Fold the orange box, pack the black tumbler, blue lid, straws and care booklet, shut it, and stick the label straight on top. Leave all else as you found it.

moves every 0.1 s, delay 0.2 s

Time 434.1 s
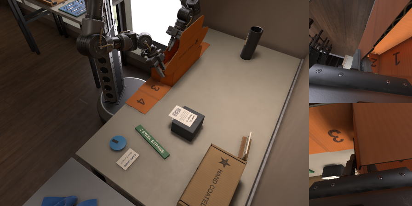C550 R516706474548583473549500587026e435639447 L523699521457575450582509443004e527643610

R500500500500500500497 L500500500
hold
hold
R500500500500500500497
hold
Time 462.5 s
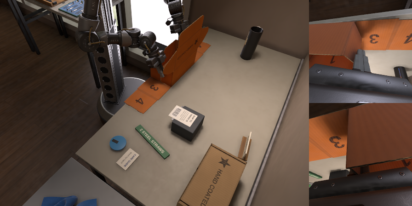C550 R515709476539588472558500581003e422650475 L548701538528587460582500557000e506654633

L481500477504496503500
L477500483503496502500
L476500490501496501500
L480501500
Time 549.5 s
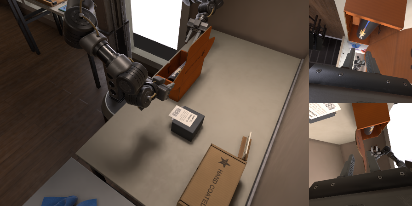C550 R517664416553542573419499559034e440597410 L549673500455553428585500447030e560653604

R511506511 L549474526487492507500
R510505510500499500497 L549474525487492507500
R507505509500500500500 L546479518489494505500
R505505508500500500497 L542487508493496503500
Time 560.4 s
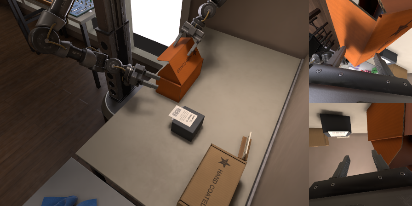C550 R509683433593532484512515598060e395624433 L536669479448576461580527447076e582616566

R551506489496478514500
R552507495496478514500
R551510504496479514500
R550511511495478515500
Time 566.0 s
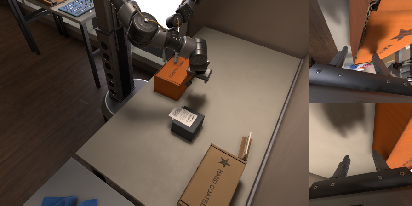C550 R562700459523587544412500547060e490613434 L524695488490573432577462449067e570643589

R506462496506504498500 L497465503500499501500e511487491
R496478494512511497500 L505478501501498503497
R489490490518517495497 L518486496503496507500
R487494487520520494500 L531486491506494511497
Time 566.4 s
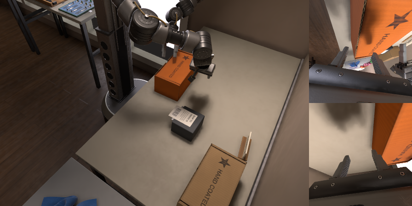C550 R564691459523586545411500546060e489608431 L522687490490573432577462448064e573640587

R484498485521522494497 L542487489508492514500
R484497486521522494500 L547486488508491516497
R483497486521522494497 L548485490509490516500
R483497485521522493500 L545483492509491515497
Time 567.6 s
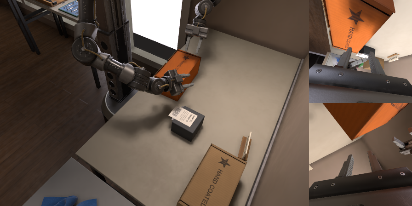C550 R545684441585527546470454583039e432636431 L550675484477579443593501463046e585624582

R481498481521522494497
R481499481520522494500 L500500501500500500497
R480499481521522493497
R480499480521521493500 L500500500500500499497
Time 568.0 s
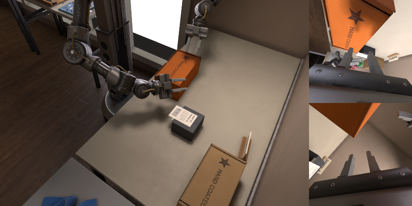C550 R538683433597509524488433573033e419645442 L550675483477579443593500463040e585624582

R479501480521521493497
R479501480520522494500 L500500500500500500497
R478502482520522494497
R478503483520521494500 L500500501500500500497
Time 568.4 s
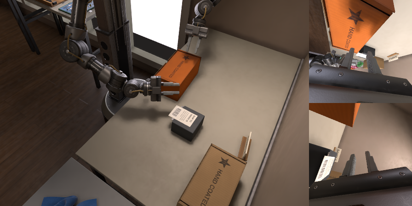C550 R529682425600497495500415552027e410653458 L550675483477579443593500463034e585624582

R477506487521521494500e494514543
R477508492520521494500e497513545 L500500500500500500497
R478513499520521494500
R481514503519520494500 L500499500500500500497
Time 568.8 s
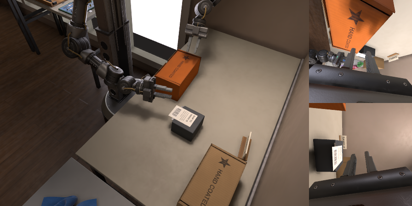C550 R520684418594495465504403526024e407659475 L550675484477579443593500463028e585624582

R488510504513513496500
L500500500500500500497
R500501500
L500500499500500500497
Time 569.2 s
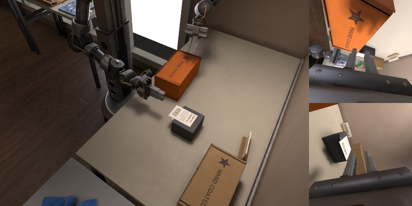C550 R513688418582499443500400502024e408663493 L550674484477579443593500463022e585624582

hold
L500500501500500500497
hold
R501499501 L500501501500500500497
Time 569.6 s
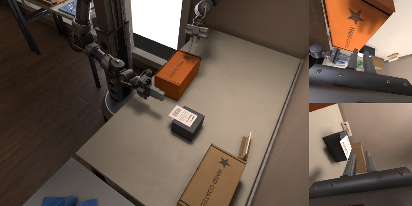C550 R513689418581500442500400500024e408664493 L550674483477579443593500463016e585624582

hold
L500500500500500500497
hold
L500500500500500500497
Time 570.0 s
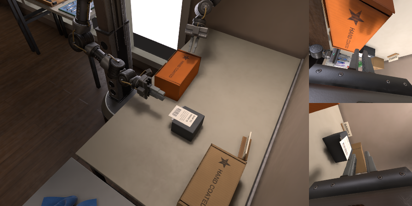C550 R513689418581500442500400500024e408664493 L550675484477579443593500463010e585624582

L500500500
R504509497
R511524493
R516534489
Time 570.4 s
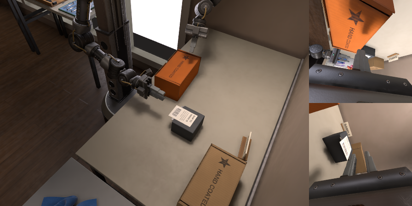C550 R513688418581500442500400500024e408664493 L550675484477579443593500463000e585624582

R517533488
R516524489
R516514490
R516506489
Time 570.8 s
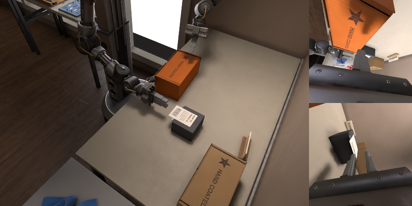C550 R518699415581500442500400500024e418666489 L550675484477579443593500463000e585624582

R517503488
R514501490
hold
R501500499
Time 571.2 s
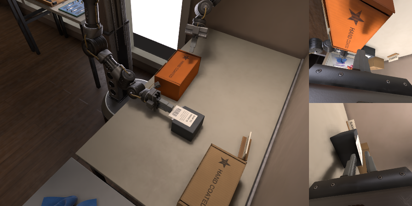C550 R525703410581500442500400500024e427666485 L550675484477579443593500463000e585624582

hold
R500499500500500500497
R500500500
R500500500500500500497
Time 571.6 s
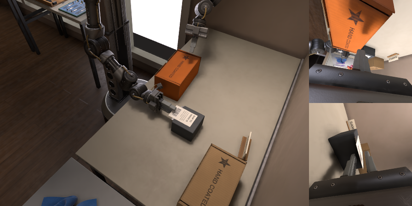C550 R526704409581500442500400500024e429666484 L550675484477579443593500463000e585624582

R500500500
R500500500500500500497
hold
R500500500500500500497
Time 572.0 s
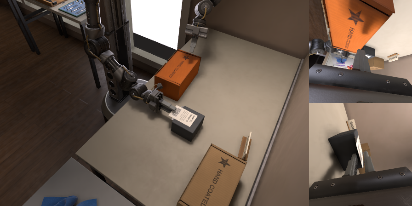C550 R526704409581500442500400500018e429666484 L550675484477579443593500463000e585624582

hold
R500500500500500500497
hold
R500499500500500500497
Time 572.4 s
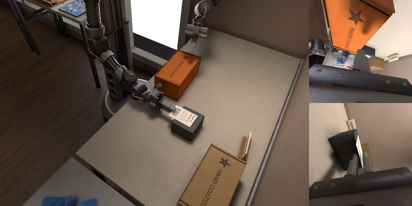C550 R527704409581500442500400500012e429666484 L550675484477579443593500463000e585624582

hold
R500500500500500500497
hold
R499497501
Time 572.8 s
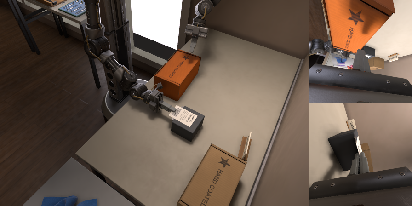C550 R527703409581500442500400500001e429666484 L550675484477579443593500463000e585624582

R497491502
R494482505
R490471507
R488462509e470496506
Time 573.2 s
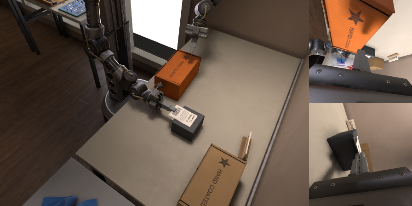C550 R527703409581500442500400500000e428666484 L550675484477579443593500463000e585624582

R486457509e468495506
R489464508
R494481504
hold
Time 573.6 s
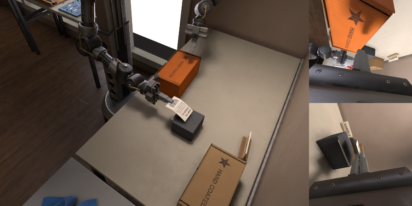C550 R523691412581500442500400500000e417665487 L550675484477579443593500463000e585624582

hold
hold
hold
hold
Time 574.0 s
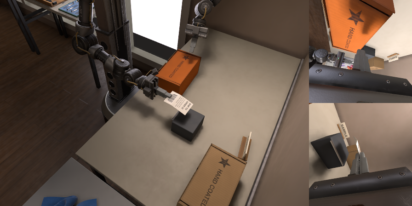C550 R520684413581500442500400500000e414664488 L550675484477579443593500463000e585624582

R499500500
R499501499
hold
hold
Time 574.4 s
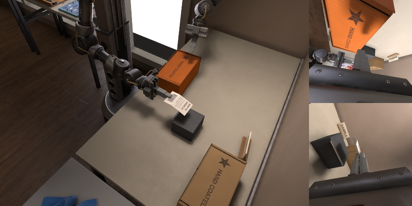C550 R520684413581500442500400500000e414664488 L550675484477579443593500463000e585624582

hold
R494490518501499501500
R489481536502498502500
R486477549503498503500
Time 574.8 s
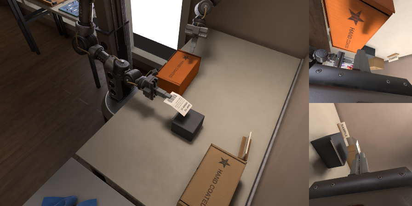C550 R520684413581500442500400500000e414664488 L550675484477579443593500463000e585624582

R489477550502498502500
R494480551501498502500
R499485551501498501500
R504490552
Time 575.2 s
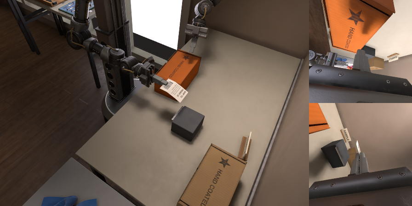C550 R516676429583505444503400497000e404662499 L550675484477579443593500463000e585624582

R508496553500499499500
R512502553
R515507552499498499500
R517512550499498499500
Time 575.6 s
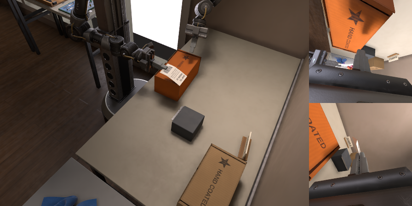C550 R517672450583506445504400496000e402661515 L550675484477579443593500463000e585624582

R517515549498499498500
R518518548498500497500
R517518545497500497500
R512512530
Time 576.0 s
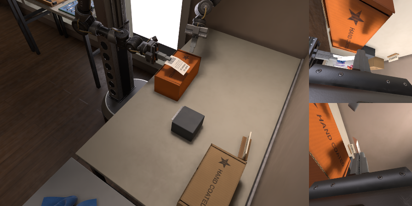C550 R523676470584504447503400497000e406659529 L550675484477579443593500463000e585624582

hold
hold
hold
hold
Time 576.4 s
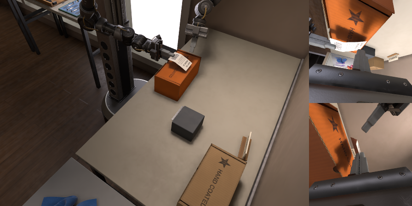C550 R528680483584500446500400500000e411658536 L550675484477579443593500463000e585624582

hold
R501508501503500504500 L496506494
R501516500505500507500 L492512486e493503487
R500517500504500506500 L489516481500501500500
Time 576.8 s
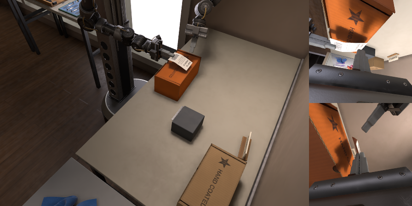C550 R528680482584500446500400500000e411658536 L550675484477579443593500463000e585624582

R498513499 L490516480
R498510500 L490516481
R498508501 L491516483
R499505502 L494520490
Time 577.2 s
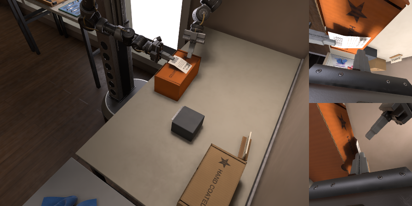C550 R528686482584508447507400495000e412658536 L547680477477579443592500462000e581626576

L497523496
L500520500
L500513501
R500500500
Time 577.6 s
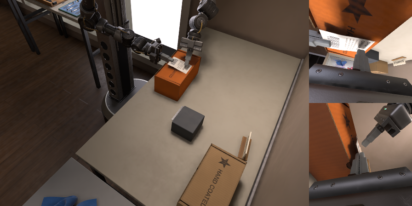C550 R527688483584508447507400495000e412658536 L544688472477579443592500462000e576629572

hold
hold
hold
R500498499503500505513e498499500
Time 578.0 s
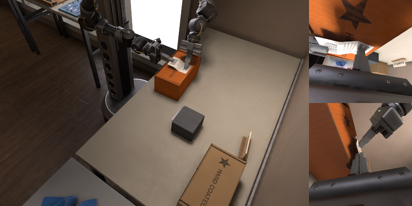C550 R528688483584508447507400495000e412658536 L544691473477579443592500462000e575631573

R500496500506500509500e496499500
R500496500505500508500e497500499
R499499501e497500499
R494499503e492499497
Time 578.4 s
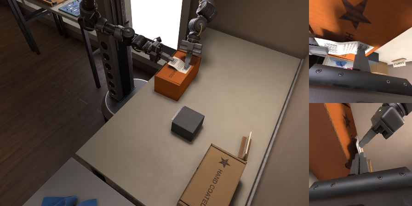C550 R528688483584513447511401493001e411658536 L544691473477579443593500462000e575630573

R487497507e486495500
R483496510e483492504
R483496510e483491505 L500501500500500500528
R482495503500498500500 L497496502
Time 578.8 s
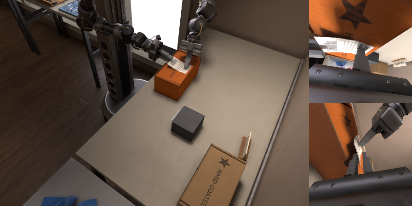C550 R525687484583519447516402490013e408657535 L544691473477579443592500462000e575631573

R480494496500496500500 L492490505
R477494491500494500500 L481490511
R477493491500493500500 L471496517
R476493492500493500500 L471502518
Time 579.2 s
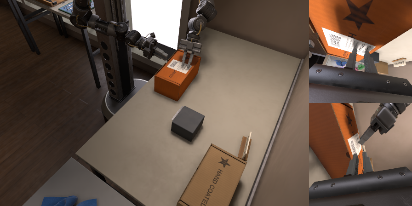C550 R519685486584519449517402490013e400654535 L543690473476578443593500462021e576631573

R479493494500494499500 L479504514
R487496496 L489506508
R496499497 L495508503
R500500499 L499508500
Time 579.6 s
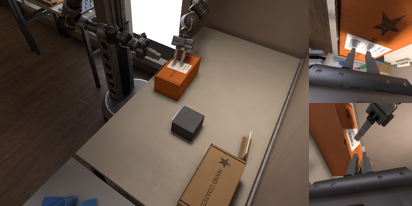C550 R510682483588519457517402491013e388651525 L534688479477579443593500462028e574634577

L499506500
L500504501
hold
L500503500501500500500
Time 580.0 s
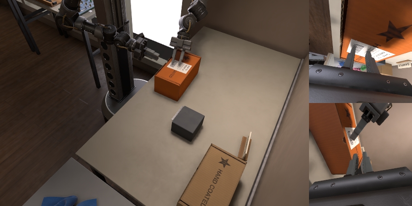C550 R507682482589519458517402492013e386651524 L531691481477578442593500462028e573636578

hold
hold
hold
R497496494500500500527 L505488509e511491504
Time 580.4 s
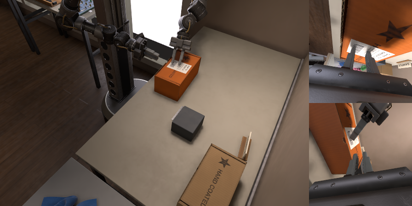C550 R507682482589519458517402492013e386651524 L531691481477578443593499462028e573636578

R494492489 L510474518501500500532
R492489487 L514466526
R492488488 L513469531
R491489487 L513471535
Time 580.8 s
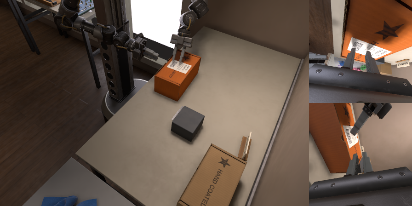C550 R506680480589519458517402492019e385650523 L533687484477579443593499462033e577633580

R491489486 L513472537
R492489487 L513472537
R493489488 L513474535
R495493492 L509482523
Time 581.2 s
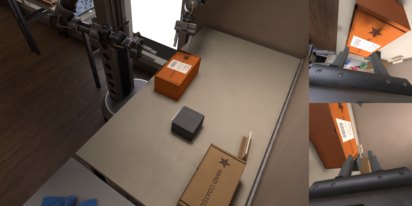C550 R503676475589519458517402492040e381649519 L538675497477579443593499462060e585627590

L504493510
hold
hold
hold
